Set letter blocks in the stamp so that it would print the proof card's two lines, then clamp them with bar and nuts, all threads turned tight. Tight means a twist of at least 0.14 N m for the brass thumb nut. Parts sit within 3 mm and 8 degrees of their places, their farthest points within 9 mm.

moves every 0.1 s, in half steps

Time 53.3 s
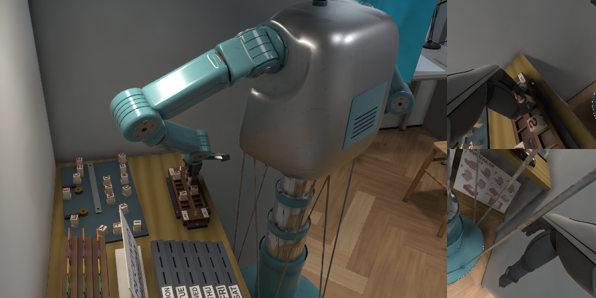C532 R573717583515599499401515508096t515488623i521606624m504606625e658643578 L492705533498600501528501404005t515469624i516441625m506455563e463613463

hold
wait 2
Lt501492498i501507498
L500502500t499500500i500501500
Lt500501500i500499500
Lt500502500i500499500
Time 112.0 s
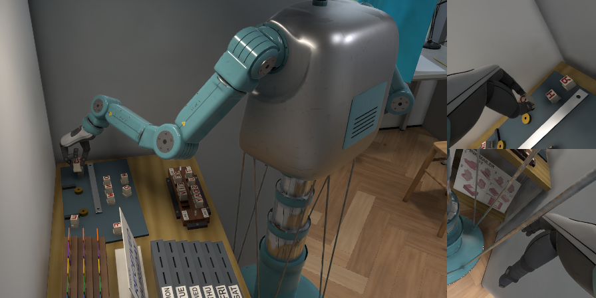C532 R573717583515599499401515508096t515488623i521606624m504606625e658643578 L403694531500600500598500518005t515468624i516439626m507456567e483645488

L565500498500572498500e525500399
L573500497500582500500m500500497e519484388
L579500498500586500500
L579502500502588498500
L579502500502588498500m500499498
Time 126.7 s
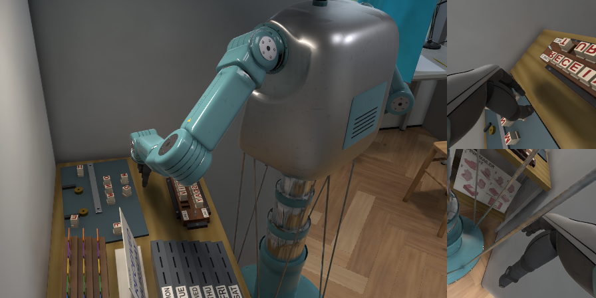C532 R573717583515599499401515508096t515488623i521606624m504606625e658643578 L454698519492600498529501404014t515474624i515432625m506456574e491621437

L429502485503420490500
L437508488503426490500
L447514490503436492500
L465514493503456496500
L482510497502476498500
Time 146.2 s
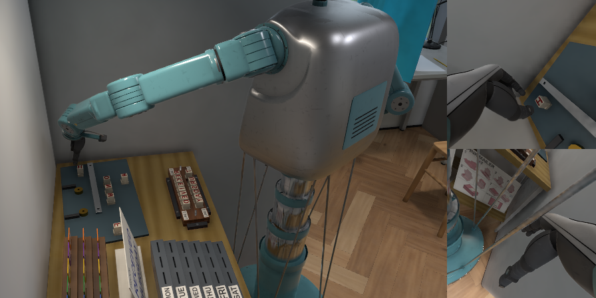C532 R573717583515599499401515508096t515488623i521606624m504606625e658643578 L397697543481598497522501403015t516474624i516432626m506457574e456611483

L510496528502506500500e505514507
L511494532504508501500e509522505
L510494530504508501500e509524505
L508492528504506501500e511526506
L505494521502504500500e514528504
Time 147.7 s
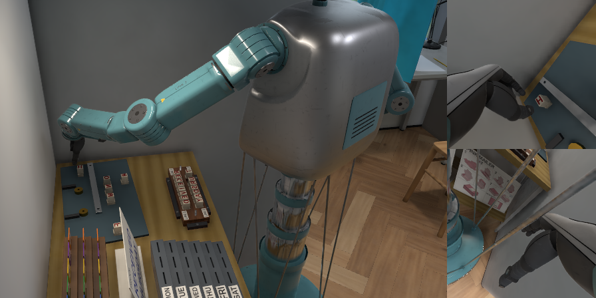C532 R573717583515599499401515508096t515488623i521606624m504606625e658643578 L397697541481598496523500403015t516474624i516432626m506457574e466628483

L499502496
hold
hold
L502500500
L510506501
L516514504
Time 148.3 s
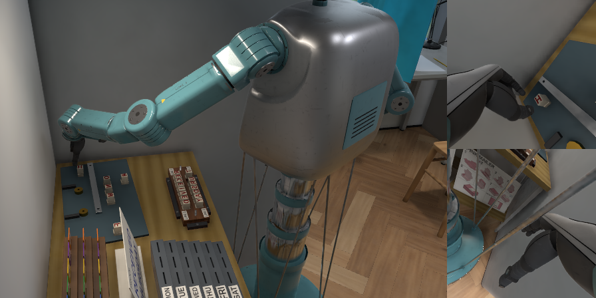C532 R573717583515599499401515508096t515488623i521606624m504606625e658643578 L397697541481598495524500403015t516474624i516432626m506457574e467629483

L516522504500498500500
L512530504
L506530501
L502528500
L498520500
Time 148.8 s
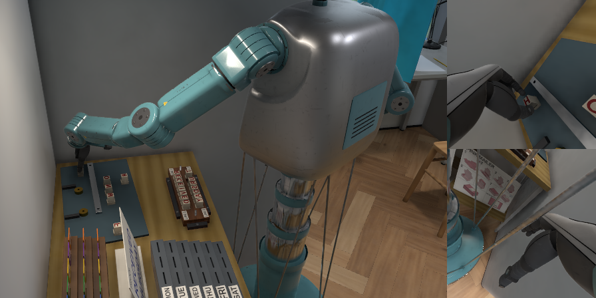C532 R573717583515599499401515508096t515488623i521606624m504606625e658643578 L400704542481598495524500403015t516474624i516432626m506457574e468631485

L500512502
L500506500
hold
hold
hold
Lt500495500i500506500
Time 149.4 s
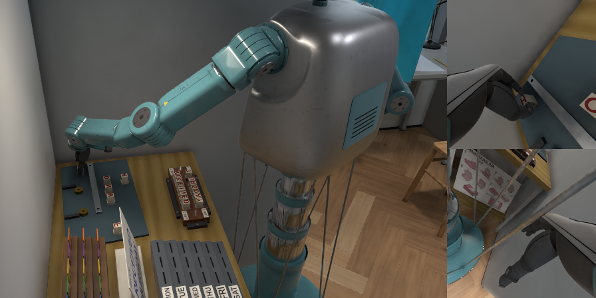C532 R573717583515599499401515508096t515488623i521606624m504606625e658643578 L400706542481598495524500403015t516474624i516432626m506457574e469632486

L500502500
Li500506500
Lt499496500i500505500
Lt500499500i500502500
L500498500t500495499i501507498m500500499
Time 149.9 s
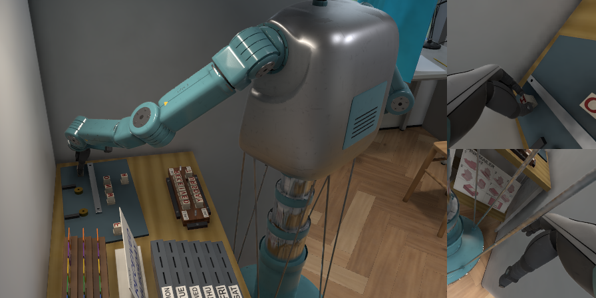C532 R573717583515599499401515508096t515488623i521606624m504606625e658643578 L400706542481598495524500403008t515470625i515438626m506457574e469632487

L500492500t501489497i502512496m500500497
L500482500t501484495i502516494
L500464500m500500497
L500450500t501484495i502516495m500500497
L504450499500498500500t502484495m500500497
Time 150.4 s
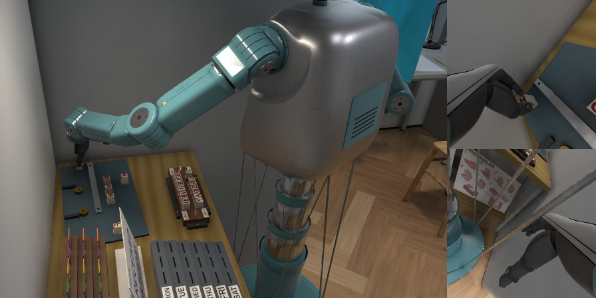C532 R573717583515599499401515508096t515488623i521606624m504606625e658643578 L400698542480598495525500403006t515469624i515440626m506457570e468630482

L516460498500492498500m500500497
L545478499500478498500
L575492499500464500500t502485495m500500497
L601500499500452500500e559542442
L613500499502442500500t501486496i502514495m500500497e580564464
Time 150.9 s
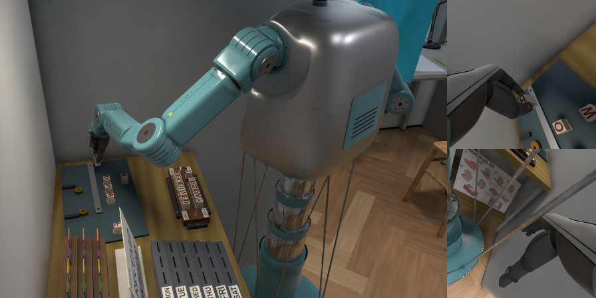C532 R573717583515599499401515508096t515488623i521606624m504606625e658643578 L418694541483598489551499414006t516469624i515440626m506456566e474633467

L618498498502436500500m500500497e590568481
L620496496500436500500i502515495e593566502
L622498496500434500500t501485496m500499498e596566519
L622500496500434500500
L622500496500434500500
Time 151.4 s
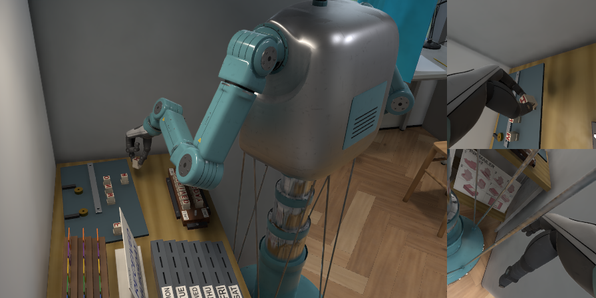C532 R573717583515599499401515508096t515488623i521606624m504606625e658643578 L450694539491598483591501458006t515469624i515440626m506455563e499650468

L624500496498436500500
L626500497498436500500t501487496i502513495
L624502498498436498500i502512496
L617506500498440498500t501488497e589516552
L606512498498448500500t501486496i502513496
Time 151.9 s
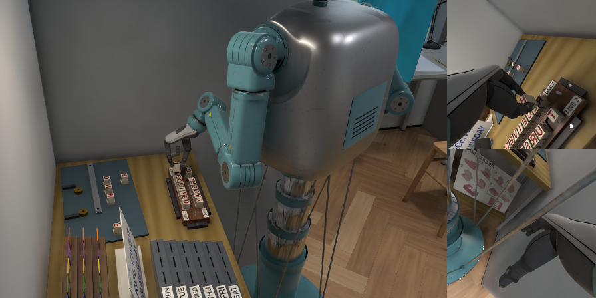C532 R573717583515599499401515508096t515488623i521606624m504606625e658643578 L482694538502598481599500514007t515469624i515440626m506455563e526658480

L573516499498464500500t502485495i503515495
L540514502498480498500
L518508503498492498500
L506502501
Li502516494
Lt502485495
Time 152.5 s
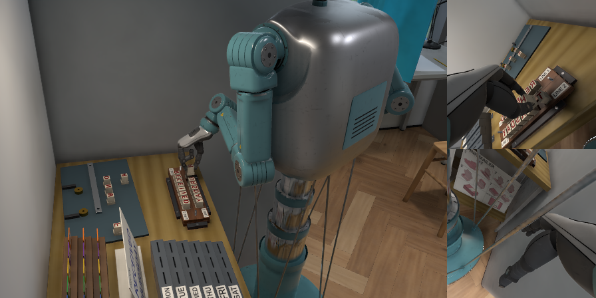C532 R573717583515599499401515508096t515488623i521606624m504606625e658643578 L490696538505598481596500527006t516469624i517439626m506455563e534658485

L500502500500500500500
L500510500500496502500
L500522498499492504500
L500526500
L500526500500498502500
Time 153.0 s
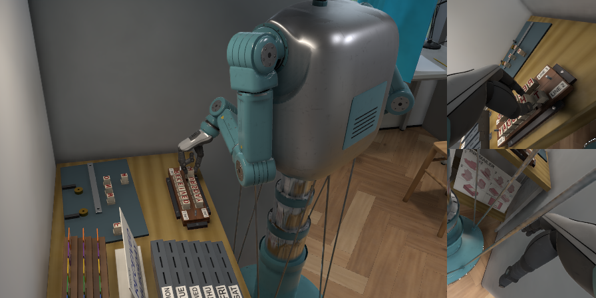C532 R573717583515599499401515508096t515488623i521606624m504606625e658643578 L490700537504598480595502531006t516469624i517440626m506455563e535658485

L500522500
L500518500
L500514500
L500510500
L500506500
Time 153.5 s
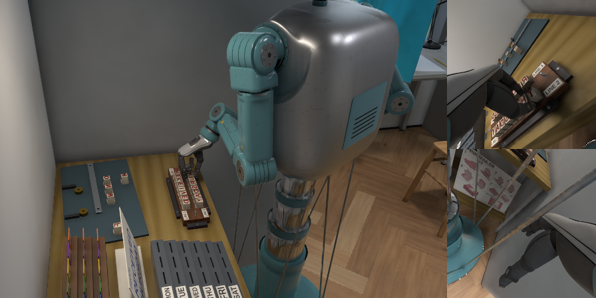C532 R573717583515599499401515508096t515488623i521606624m504606625e658643578 L490705537504598480595502531006t516469624i517440626m506455563e536658485

hold
hold
hold
Lt501491498i500509498
L500502500t500499500i500501500
Lt500501500i500499500
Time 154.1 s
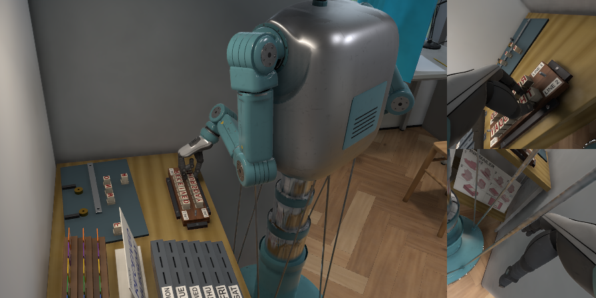C532 R573717583515599499401515508096t515488623i521606624m504606625e658643578 L490705537504598480595502531008t516470624i516439626m506455563e536658485

Lt500502500i501499500
L502500500t500502500i500498500
L502496500t500503500i500498500
L502490500t500504500i499494499m500501503
L502482500t500502500m500503504
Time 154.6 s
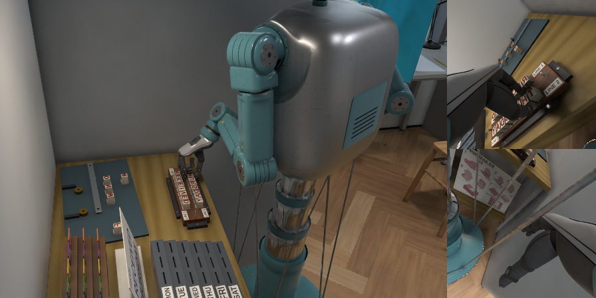C532 R573717583515599499401515508096t515488623i521606624m504606625e658643578 L490704537504598480595502531014t515474624i516434626m506456564e536658485

L498466498t500501500i499497499m500502508
L493454493506498501500m500500506
L487462478518498503500m500499506e498494459
L485478465527500506500e502488432
L487490468525500506500e506486432
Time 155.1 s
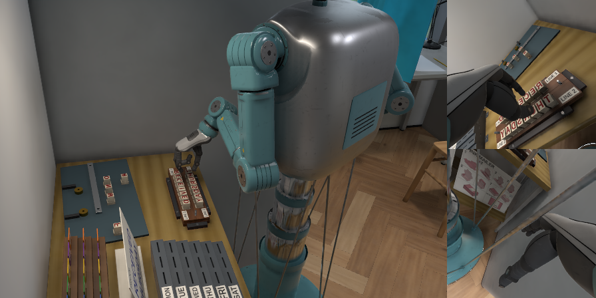C532 R573717583515599499401515508096t515488623i521606624m504606625e658643578 L488695533501600494595500532014t515474624i515432625m506457573e536657477

L491496478517500505500m500499502
L495498491
L498500498502500500500
hold
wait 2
L500500500t499504501i499494502
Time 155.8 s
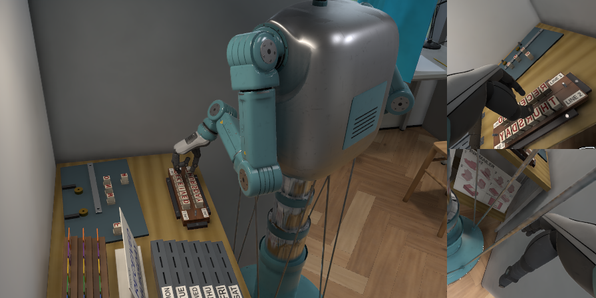C532 R573717583515599499401515508096t515488623i521606624m504606625e658643578 L487695531500600500595500532015t515474624i515432625m506456574e537655471

Lt500515502i499482502
Lt500528501i500470500
Lt500533498i500471498
Lt500525496i501479496
Lt500514497
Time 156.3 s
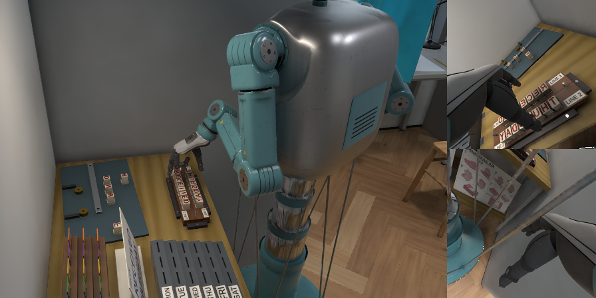C532 R573717583515599499401515508096t515488623i521606624m504606625e658643578 L487695531500600500595500532064t515507625i515399625m506456574e537655471

hold
Li500498500
hold
hold
hold
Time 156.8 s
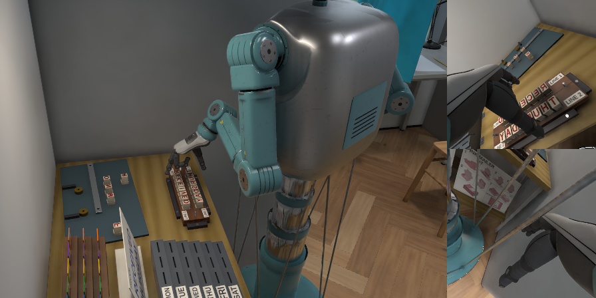C532 R573717583515599499401515508096t515488623i521606624m504606625e658643578 L487695531500600500595500532072t515512623i515394624m506456574e537655471

L494500499t500497501i500503501
L484502500t500492502i500508502
L466504499t500489501i500511501
L448504498t500488501i500514500
L432506496500498500500t500490498i500512494e447504502
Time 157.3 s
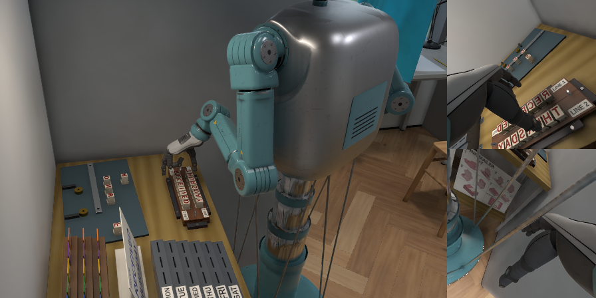C532 R573717583515599499401515508096t515488623i521606624m504606625e658643578 L480696531500600500595500532055t515502625i515406625m506456574e533656472

L422506496t500491494i500512487e437504503
L412506495t500489486i501512483
L408506496t501489484i501510488
L406506496t501490487i501510494
L406506496500498502500t501489493i501510499
